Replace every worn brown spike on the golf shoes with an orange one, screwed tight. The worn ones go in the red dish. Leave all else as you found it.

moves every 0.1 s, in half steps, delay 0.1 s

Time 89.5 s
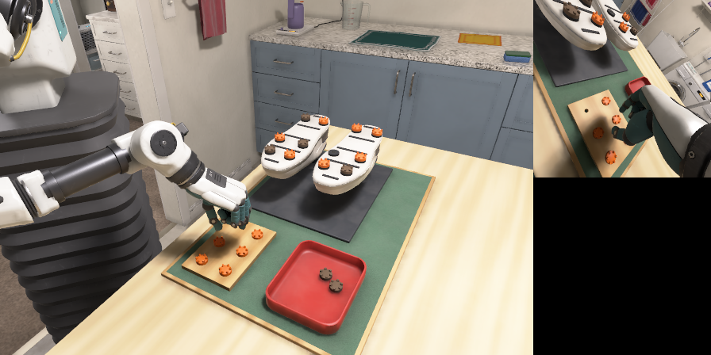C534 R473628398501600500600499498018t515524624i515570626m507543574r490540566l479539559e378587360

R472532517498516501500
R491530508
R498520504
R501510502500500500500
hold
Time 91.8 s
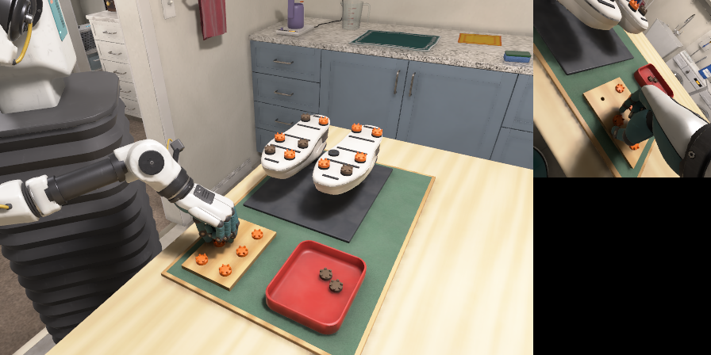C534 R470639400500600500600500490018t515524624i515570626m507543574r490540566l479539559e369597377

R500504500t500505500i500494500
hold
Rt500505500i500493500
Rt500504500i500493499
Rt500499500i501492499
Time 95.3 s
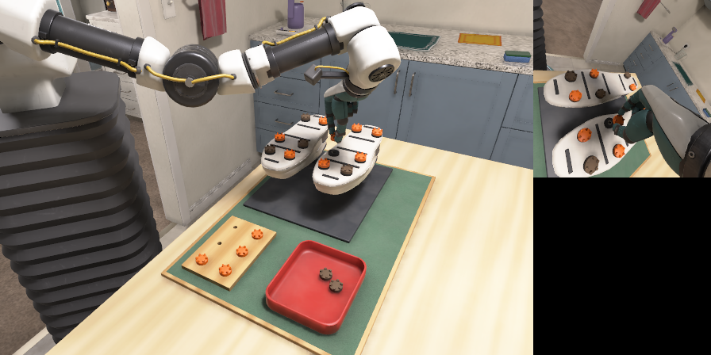C534 R534601438500600500478500597009t515529624i515562626m507545563r490543556l478542551e465558418

Rt501507498i501492498
R497502500499500498500t501506499i501494499m500500501r500500501
Rm500500502r500500502l501499501
Rm499500503r500499502l501499502
Rr500499502
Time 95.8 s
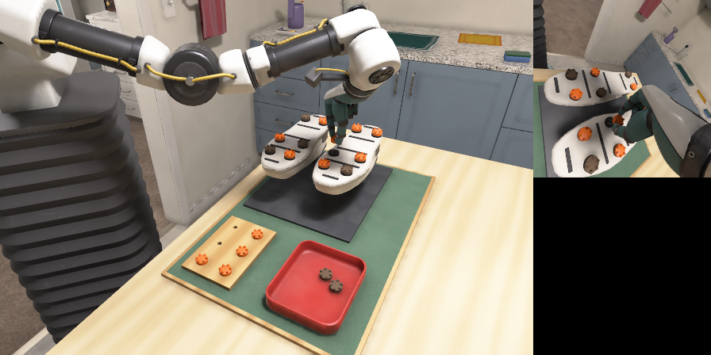C534 R534602438500600500477500597010t516529624i516563626m507544565r490542558l479541552e464558418

hold
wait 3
R496500501
hold
hold
hold
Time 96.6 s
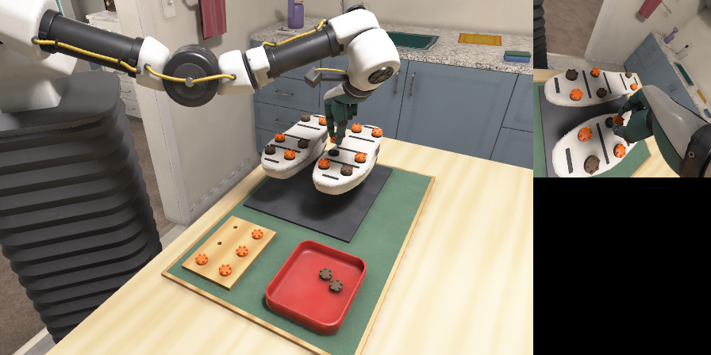C534 R533602438500600500477500597010t516529624i516563626m506545566r490542559l479541553e464559418

R496506501500498500500
R494514502
R494526502500496500500
R496530501500494500500
R497522503500494500500
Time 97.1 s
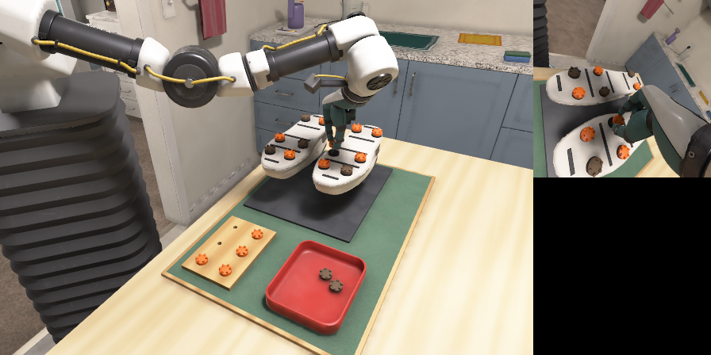C534 R533606438500600500475500597010t516529624i516563626m506545566r490542559l479541553e464559419

R497512503
hold
R497502503500498500500
hold
hold
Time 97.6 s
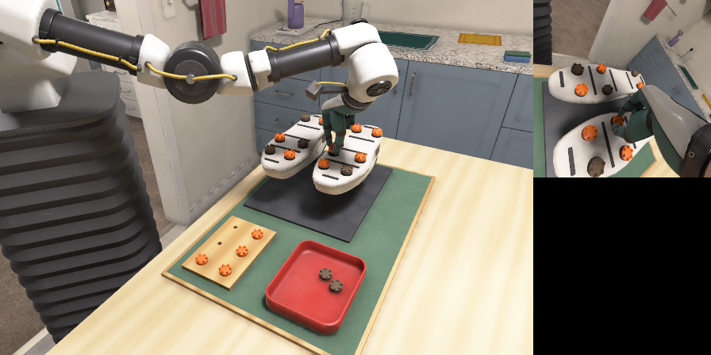C534 R533607438499600500473500596010t516528625i516562626m506545566r490542559l479541553e465557419

Rm500500501
R500502503499512498500t500509498i501492498
R500502503499532498500t500511497i501491497m500500499r500501499l500501499
R498502501500548500500t500512497i501490497m500500498r500501498
R498502501502562499500t500514496i501488496m500500497l500501498
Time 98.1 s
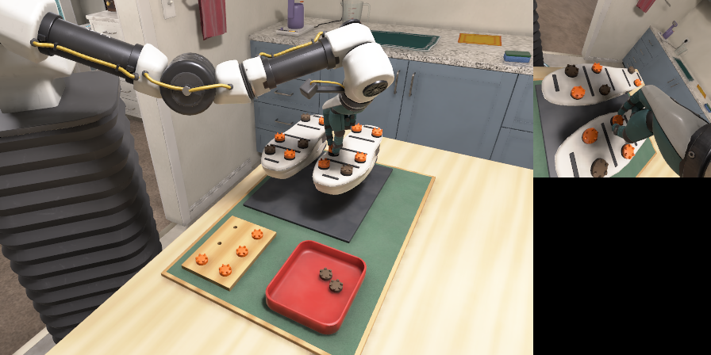C534 R533607438500600500490500600010t516528625i516562626m506545565r490542558l478541553e461566417

R500502503500578500500r500501498
R500502503500592500500t500512497i501490497
R501502502500602500500t501513497i502489497m500501499
R501502502499612498500
R500502500499616498500
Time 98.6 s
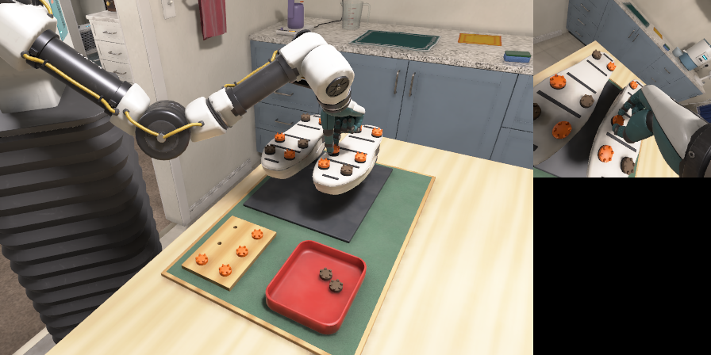C534 R533607438499600500565501576010t515529625i516562626m506545563r490543556l478542551e446586415

R500502500499616498500i501488496
R500502500500618500500
R500502500500616500500
R499502498497618500500
R499500498496618501500
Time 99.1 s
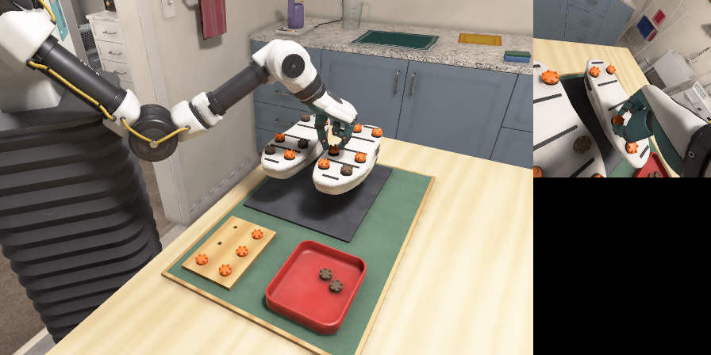C534 R534608438500600502599501485010t516529625i515563626m506545563r490543556l478542551e437591433

R497500500497616500500
R497500500497616500500
R497500500498616501500t500510497i502489497
R496500498498616501500t500511496i502488496
R496498498500604500500t500512496i502487496
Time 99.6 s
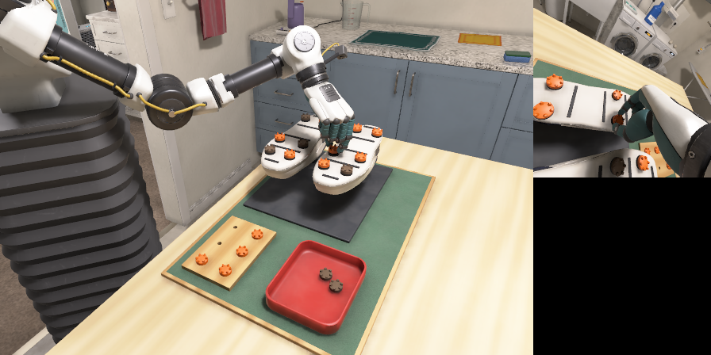C534 R534608438500600501540501409010t516530624i516563626m506545563r490543556l478542551e447577445

R494498500499588498500
R494496500500552500500t500512497
R494496500500522500500
hold
hold
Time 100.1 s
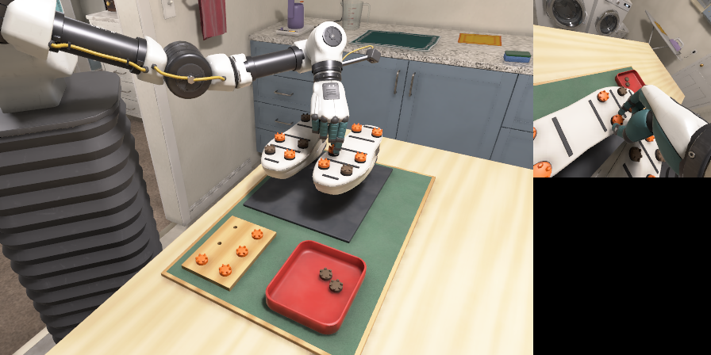C534 R534608437500600500500500400010t516529624i516562626m506545563r490543556l478542551e455565447

R496498501
R496500501500500500500
hold
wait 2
R497498503t499507498i501493498
R497498503501492502500t500501500i500499500
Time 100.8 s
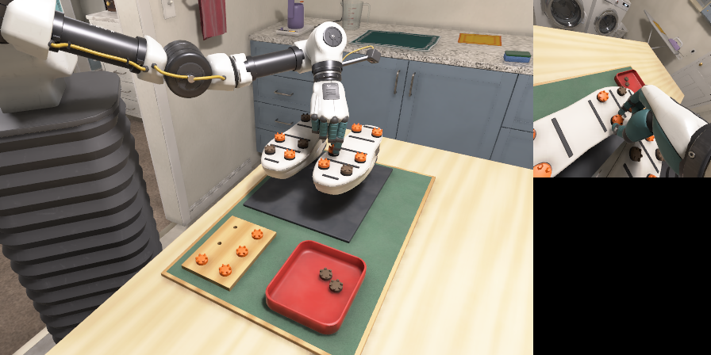C534 R534608437500600499499499400010t517529624i516562626m506545563r490543556l478542551e455565447

R495500504501466502500t500498500i500502500
R495500504502438499500t500496500i500504500
R495504504502410499500t499495500i500506500m500500502r500499501l500499501
R497504503502394499500t499497500i500505499m500501504r500500503l500500503
R497506500500386500500t499499500i499502499m500498507r500498506l500499503
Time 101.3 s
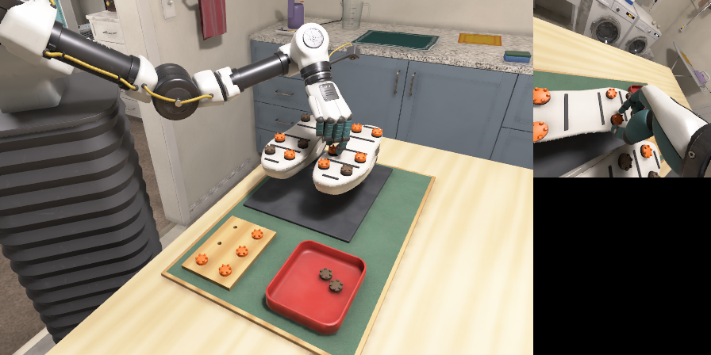C534 R533608438499600501553501415018t516524625i516569626m506546564r490543558l478541552e444581444

R499504498499382498500m500498508r500499503l501497504
R497504500499382498500t499501500m500497505r500497504l501498505
R498504501499386498500m500499504r500499505l500500503
R498502501500386500500m500500502l500501503
R498502501500382500500r500500502l500500502
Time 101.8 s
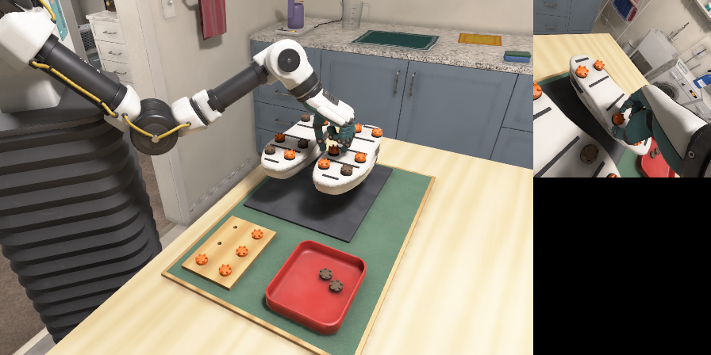C534 R533609438499600499600501500016t515525625i515570625m506542573r490540565l478540558e437592430

R498500501502384499500m500501501r500500501
R498502501503384500500m500501501
R498500501501382502500
R498500501501384502500
R498500501501390502500
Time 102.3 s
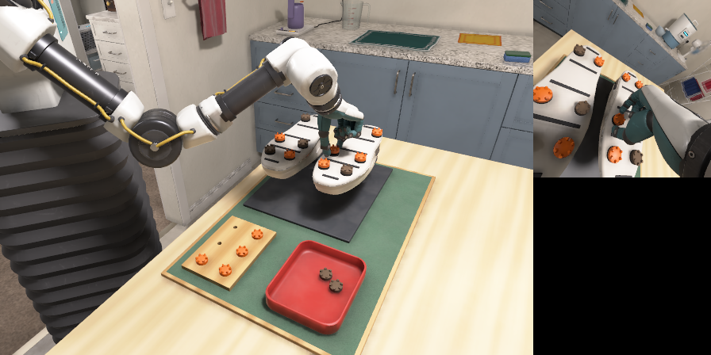C534 R533609438500600499553501585017t515525625i515570625m506543574r490540566l478539559e447584413

R498500501501400502500
R498498501501412502500
R498498501501430502500
R497500503500446500500
R496500501500454500500
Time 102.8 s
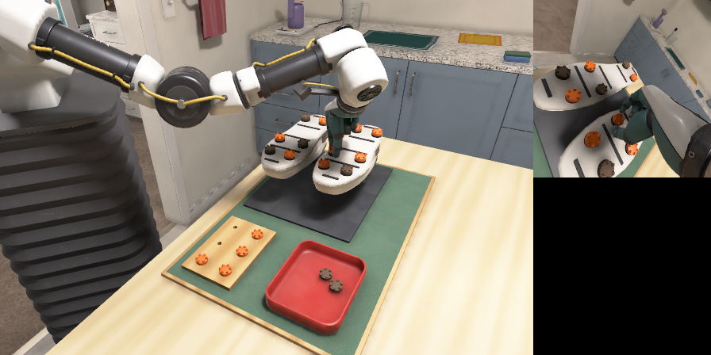C534 R533609438500600500486500599017t515525625i515570625m506543574r490540566l478539559e462564417

R497500500499470498500
hold
hold
R497500503500500500500
hold
hold
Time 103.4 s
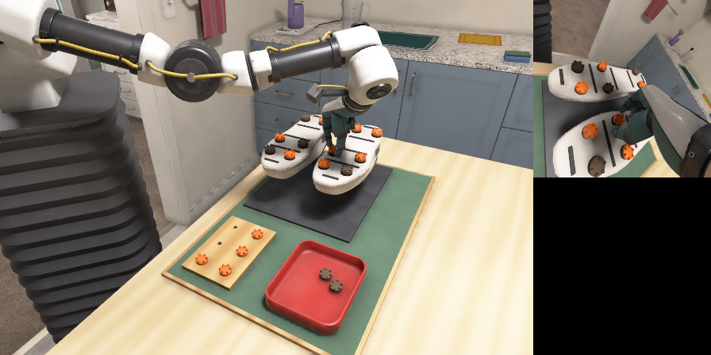C534 R533609438500600500473500596017t515525625i515570625m506543574r490540566l478539559e465557419

R498500501t500506500i500496500
hold
Ri500496500
R498500501500502500500t500500499i500496500
R497500503i500496500
R497500503500504500500i500496500
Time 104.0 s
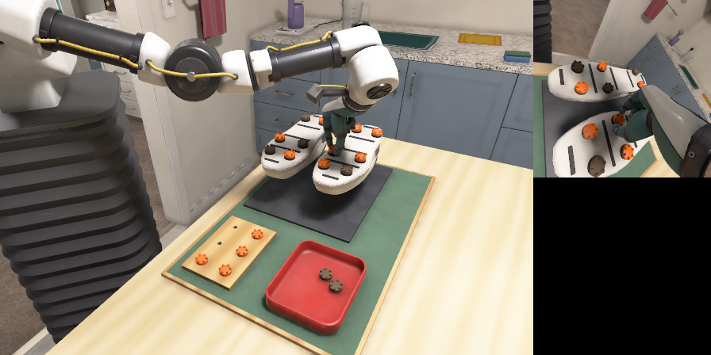C534 R533609438500600500474500596011t515528625i515565625m506544574r490540566l478539559e465557419

R498502501500520500500t500503500i500499500
R497502500500538500500t501510498i501494498m500500499r500500498l501500499
R496502498500550500500t501515496i502490496m500500497r500500497l501500497
R497500500500564500500t502515496i502487496
R497500503500580500500m500500497r500500497l501500497
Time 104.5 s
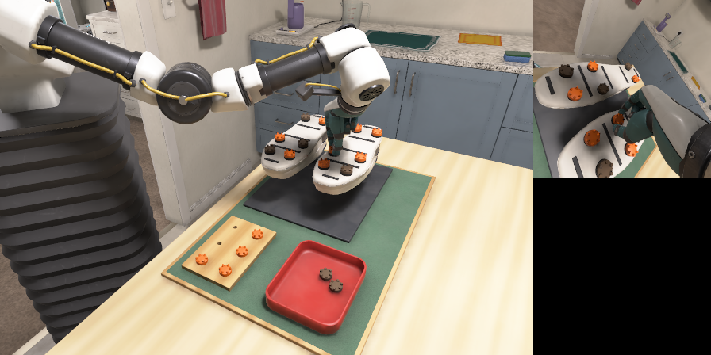C534 R533609438500600500501500600009t514530624i516564625m506544572r490540564l479539558e457572414

R497500503500592500500m500500497r500500497l501500498
R497500503500604500500m500500497r500500497l500500498
R497502503500612500500m500500497r500500497l500500498
R497502503499616498500
R497500503499618498500m500500497r500501497l500501498
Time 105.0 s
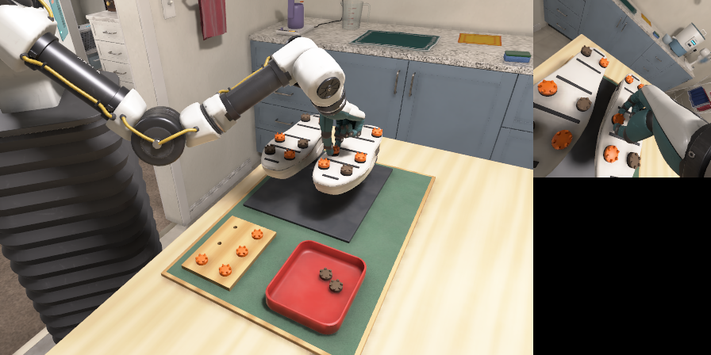C534 R533609437499600500577500564009t514530624i516564625m507544568r491540560l479539554e441590417

R497500503499616498500
R497502503498616501500
R497502503498616501500t503512497m500501497r499501499l500501499
R498502504498618501500
R498502504497618500500
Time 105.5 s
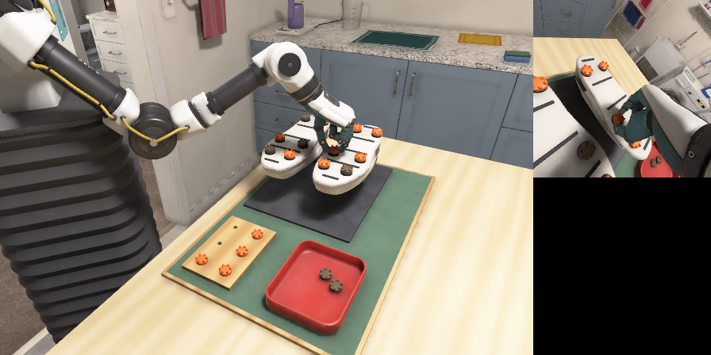C534 R533609437500600502595500469009t515531624i516564625m507544564r490541557l479541552e437590437

R498500504497614503500r500501499l500501499
R498500504497612503500
R498502504498608501500
R497500503498596501500
R498500501498580501500
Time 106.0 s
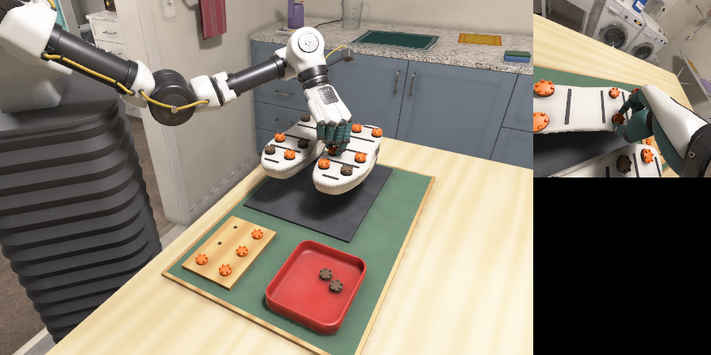C534 R533609438501600501529500404009t515530624i515564625m507545563r490542556l478542551e449573446

R498500501498548501500
hold
hold
R498500501501500502500r500501499
Rt501506498i501494498r500501500
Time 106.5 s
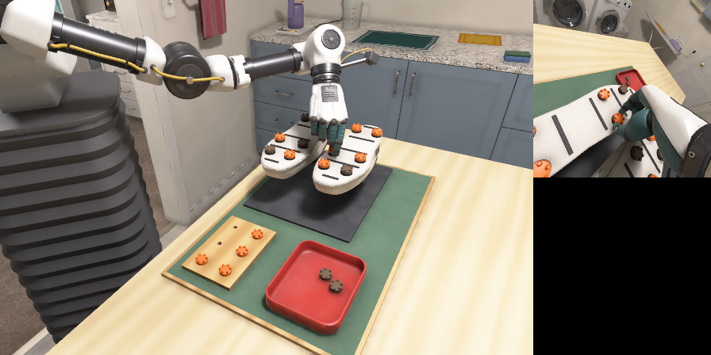C534 R533609438500600500500500400009t516530624i515564625m507545563r490542556l478542551e454565447

R498500501500494500500t499500500i500501500r500499500
R497500503500466500500t500498500i500502500r500499500
R497500503500436500500t500496500i500504500
R496502501500412500500
R497500500499398498500
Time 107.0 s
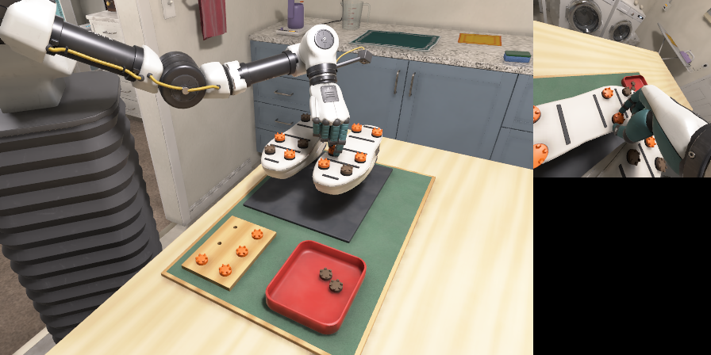C534 R533609438499600500529501404014t515527624i515568625m507545563r490542556l478542551e447577445

R497502500499390498500m500499502r500500502l500499501
R499500498499384498500t500499500m500499506r500501504l500498504
R497500500500382500500r500499504l501497504
R498500501500382500500m500500506r500499503l501499505
R498500501502386499500m500500503r500497504
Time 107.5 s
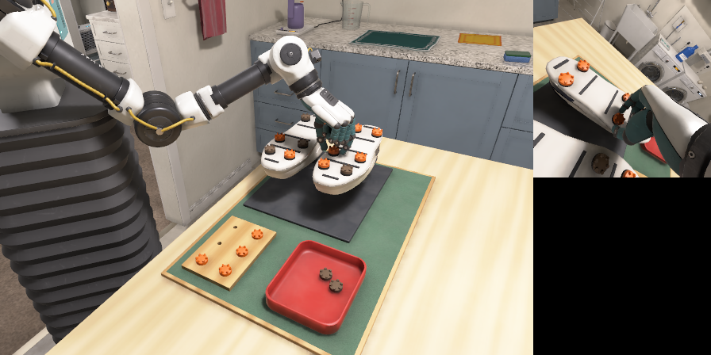C534 R533609438499600500596500470016t515525624i515569625m507544568r490541560l478539555e436591434

R498500501502384499500l500500503
R498500501500384500500m500500502r500499503
R498500501500382500500l500500502
R498500501501384502500m500500502
R498500501501386502500m500500502r500501501
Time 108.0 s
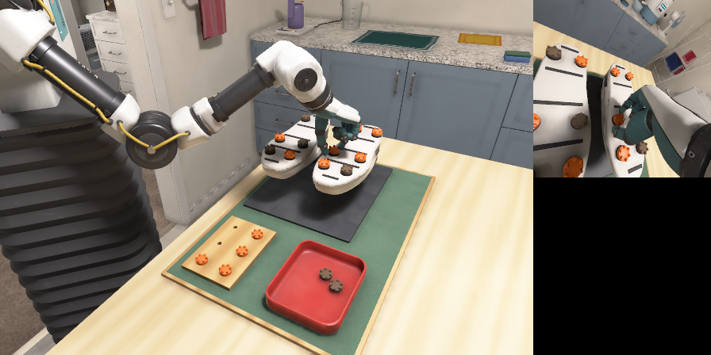C534 R533609438501600499576500565016t515525624i516569625m507544572r490539564l478539559e444588415

R498498501501392502500r500501501
R498498501501398502500m500500502r500501501
R498500501501412502500
R498500501501432502500r500500501
R498500501500446500500
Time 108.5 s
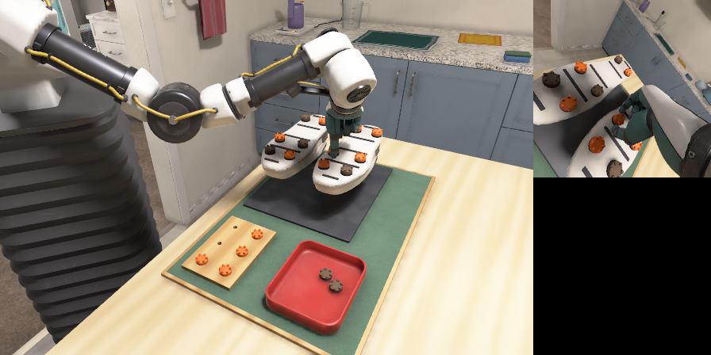C534 R533609438500600500500500600016t515525624i516569625m507543574r490540565l478540559e460568416

R497500500500454500500
R496498501500468500500
hold
hold
R498502501
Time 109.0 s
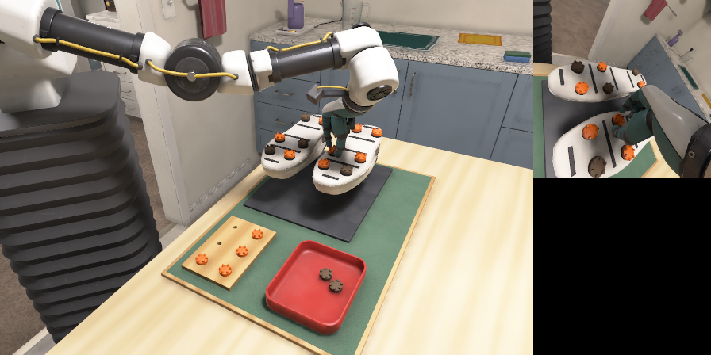C534 R533609438500600500473500596016t515525624i516569625m507543574r490540566l478540559e465556419

hold
hold
hold
Rt500504500i500496500
hold
Rt500504500i500496500
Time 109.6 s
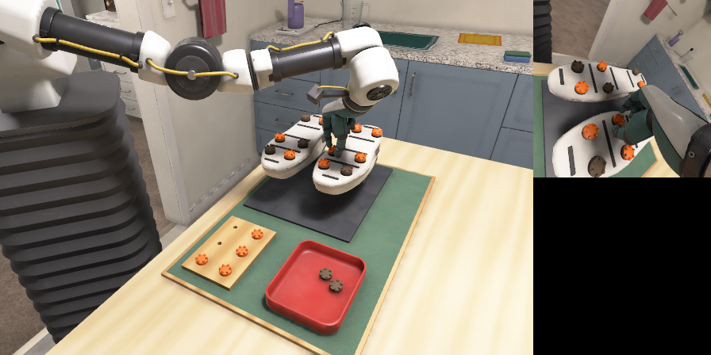C534 R533609438500600500473500596013t515527624i516567625m507543574r490540566l478540559e465556419

R497500500499502498500t500499500i500496500
Ri500495500
R497500503500504500500t500504499i500496499
R498500501500520500500t501512497i502489496m500500497r500501498l501500498
R497502500500538500500t502520494i503482493r500500497
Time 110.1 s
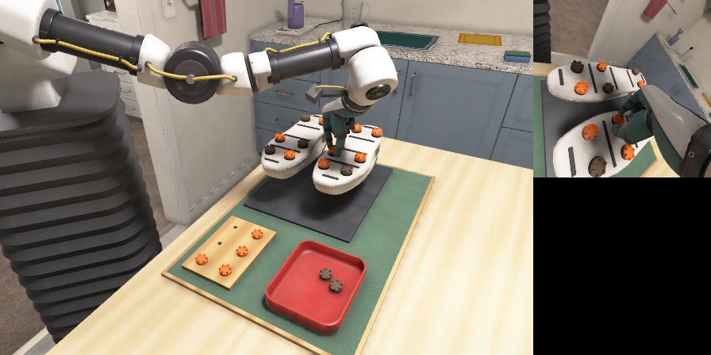C534 R533609438500600500476500597011t515527624i515563626m507543574r490540566l478540559e464560418

R497502500500552500500t502521494i503481493m500500497l501500497
R497500500500566500500m500500497r500500497
R497500500500580500500m500500497r500500497l500500498
R497500503500590500500m500500497l500500498
R497502503500600500500m500500497r499500497l500500498
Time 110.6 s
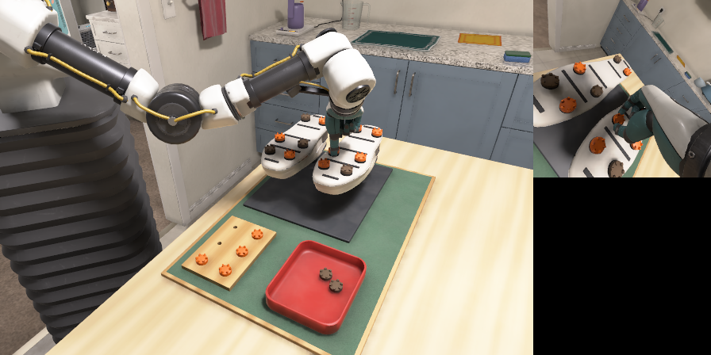C534 R533609438499600500530500595008t514530624i516563625m507544569r491540561l479540556e451581413

R497502503499604498500
R497502503499606498500t504519494m500500497r500501497l500501498
R498500501500608500500
R498502501500606500500i503480493m500500497r500501498l500501498
R498502501498604501500
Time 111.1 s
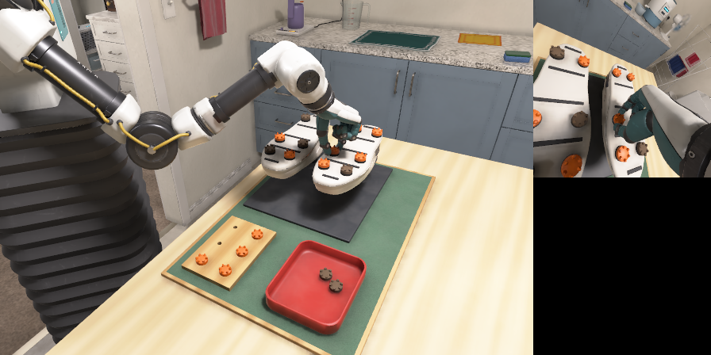C534 R533609438500600501594500535008t514530624i516563625m507544565r490541558l479541553e438592424

R497502503497606500500
R497502503497606500500m500501499r500501499l500501499
R497502503498608501500
R497502503498606501500
R497502503497606503500t504519494r499501499
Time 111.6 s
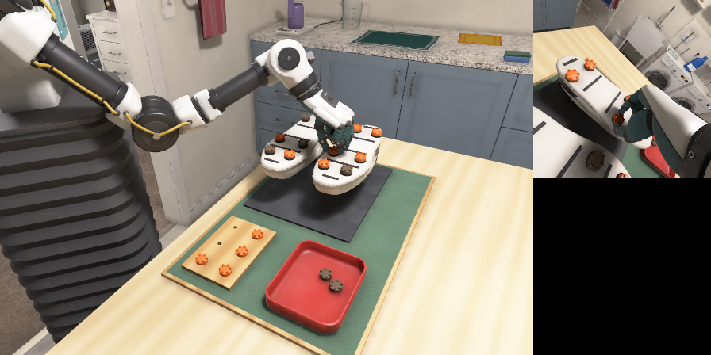C534 R533609437500600501585500447008t515531624i516563625m507545563r490542556l478542551e438588440

R497500503498596501500
R497500503498582501500
R496500501500570500500
R496500501500560500500t508519494i501481493r500501500
R496500501501552502500
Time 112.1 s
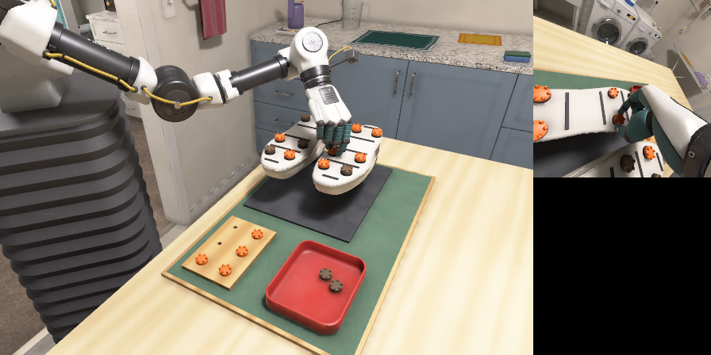C534 R534609438501600500527500404008t511531624i517563625m507545563r490542556l478542551e449574446

R496500501500546503500t512519494i501482493
R493500501500532503500
Rt517520494
R491500502501506502500
hold
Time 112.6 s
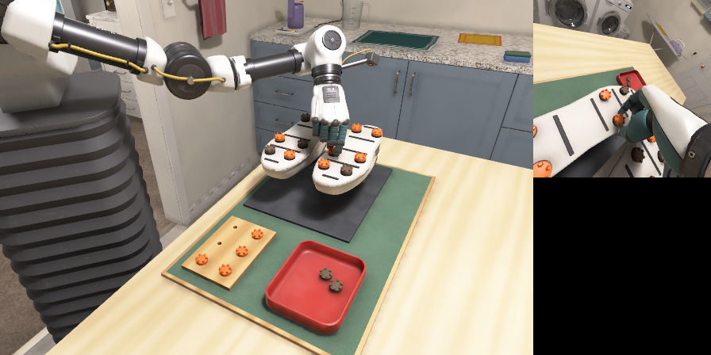C534 R533609437500600500501500400008t510530624i516562625m507545563r490543556l478542551e454566447

hold
Rt510513496i501489496
Rt502503499i500497499
Rt500498500i500501500
R500498503t500496500i500503500
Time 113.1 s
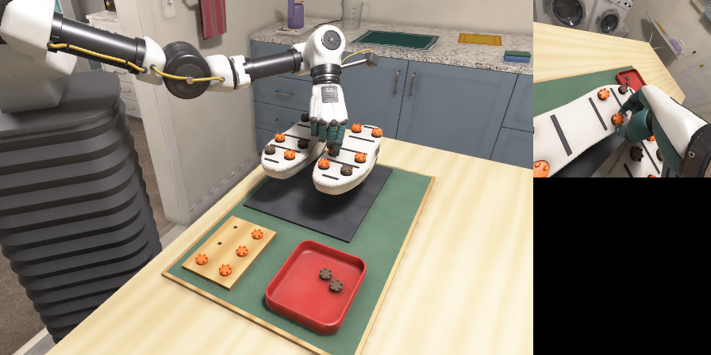C534 R533609437500600500500500400009t509530623i516564625m507545563r490543556l478542551e454566447

R500492503t502493500i500505500m500500501r500499501l500500501
R498484501t504494500i500506500m500499505r500498503l501498503
R497470497500504500500t504497501m500498507r500497504l501497504
R498458489500510500500i499501501m499499507r500499506l500499504
R505462464499516498500m499500506l500499502
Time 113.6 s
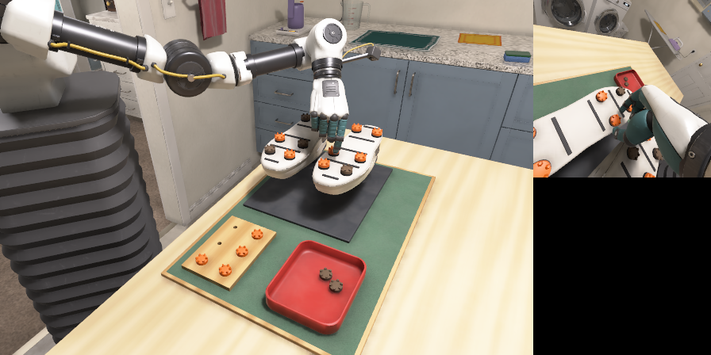C534 R533604437500600500497500400019t514523624i515571625m507543570r490540560l478539555e456564446

R508474440500518500500r500500503l500500502
R512488426500518500500r500500502
R511496427500518500500t501500500m500501502r500500502l501500502
R508508442500516500500r500500502
R504512459500514500500m500500501r500500502l501500502
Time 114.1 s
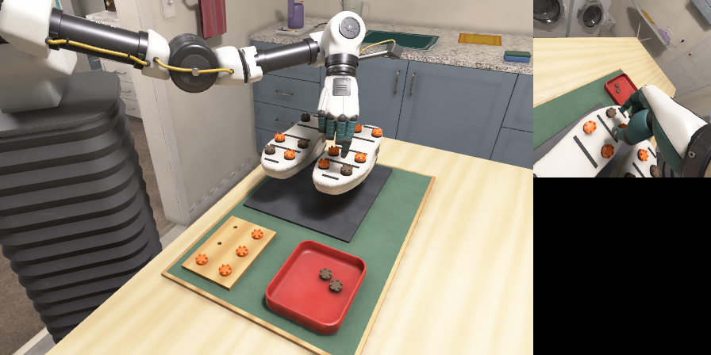C534 R536601421500600500482500402018t515523625i515570626m506544574r490541565l479539558e461559438

R501514480
R500510494
R498506501l500500501
hold
hold
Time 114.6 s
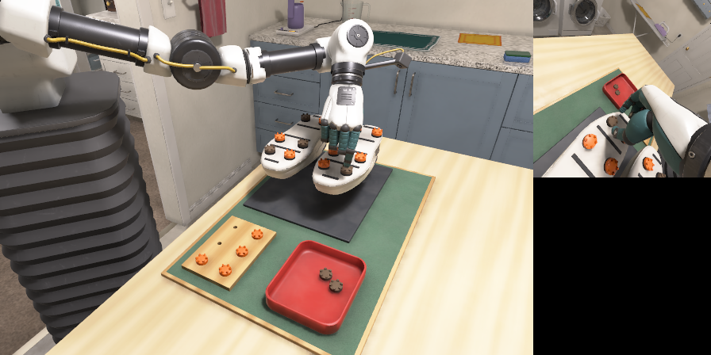C534 R537603418500600500479500402018t515523625i515570626m506543574r490541566l479539560e462557437

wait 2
R497508503
R497516503
R497526503
R498530501
R498526501
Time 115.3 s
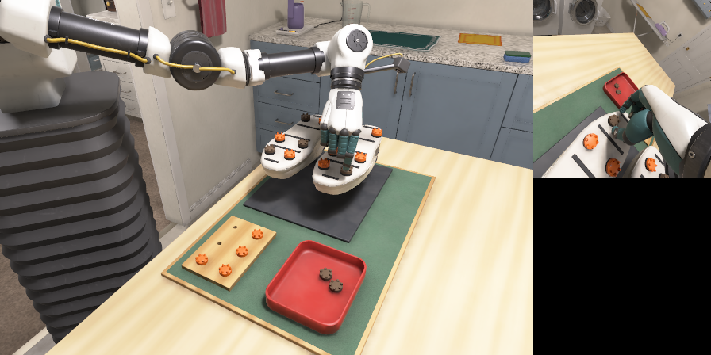C534 R537606418500600500479500402018t515523625i515570626m506543574r490541566l479539560e462557437

R498516501
R498506501499502498500
hold
hold
Rt500505500i500493500
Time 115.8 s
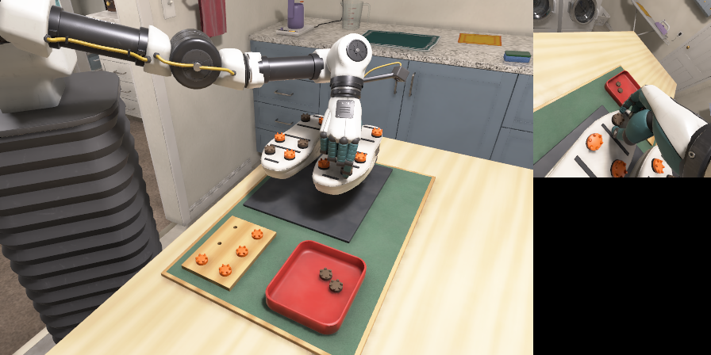C534 R537609418500600500478500402018t515524625i515570626m506543574r490541566l479539560e462557437

hold
Rt500505500i501492500
Rt500505500i500497499
Rt500505500
Rt501508498i502488497m500500499r500500499l500500499
Rt501515495i503480494m500500497r500500497l500500497
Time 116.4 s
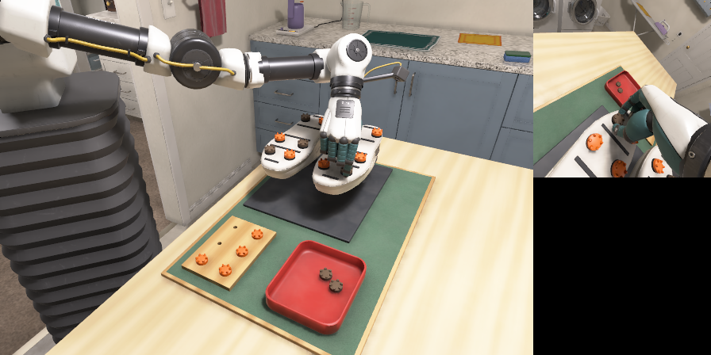C534 R537609418500600500478500402009t515530625i515564626m506543574r490541566l478539559e462557437

Rt502522492i505473490l501500497
R497500503500496500500t502522492m500500497r500500497
R497500503500482500500m500500497r500500497l501501498
R497500503500466500500m500500497l501501498
R497500503502454499500m500500497r500500497l500500498
R498500501502448499500t499522492m500500497r500500497l500500498
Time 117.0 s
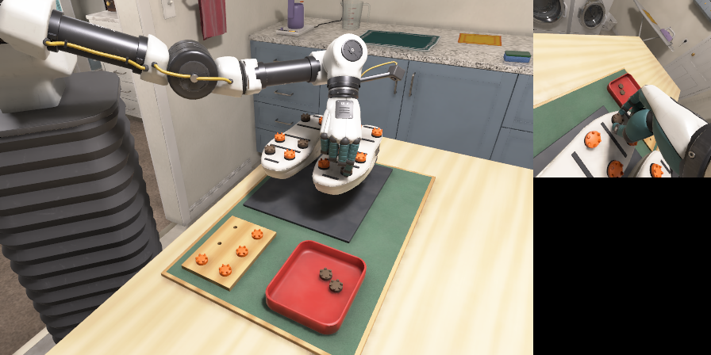C534 R537609418500600500493500400008t518530624i515563626m506544569r490540561l479540555e457568436

R500500503500442500500
R500500503500440500500t496521492m500500497r500501497l500501498
R500500503500442500500
R500500503500446500500t496521492m500500497l500501498
R498500501499464498500
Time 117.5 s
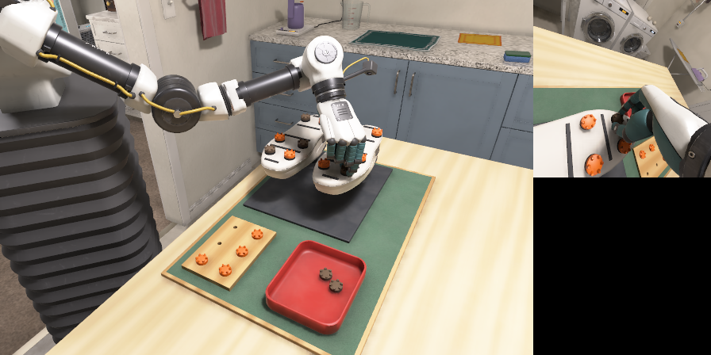C534 R537609417499600500541500409008t516530624i515563626m506544565r490541557l478541552e448581432

R497500503m500501498r500501499l500501499
hold
hold
R497500503501468502500t502519494i504477491r499501499
R497500503501432502500t501517494i503479492
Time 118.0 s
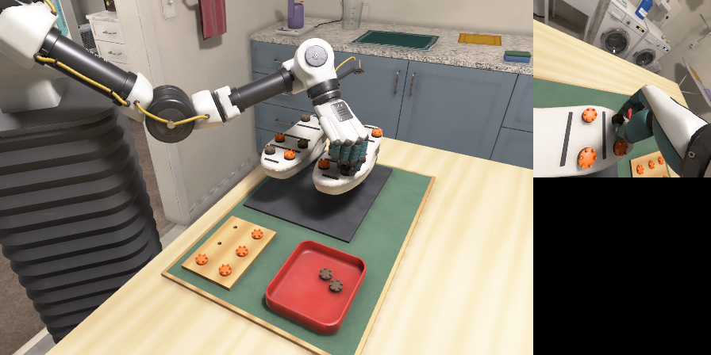C534 R537609418500600499552499415008t514530624i516563626m506545563r490542556l478542551e446584431

R497500503503404500500t502516495i503480493
R497500503502392499500t502515495i503481493
R496500501500384500500t502515496i503481494
R497500503500380500500t502514496i502482494
R497500503501380502500
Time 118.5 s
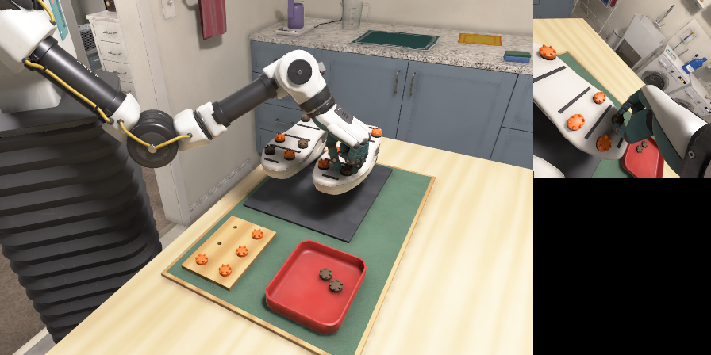C534 R537609418500600499599500486009t514530624i516563626m506545563r489543556l478542551e439591414

R497500503501382502500
R496500501503384500500
R497500500503386500500i503483494
R497500500501394502500t502514496
R497500500501400502500
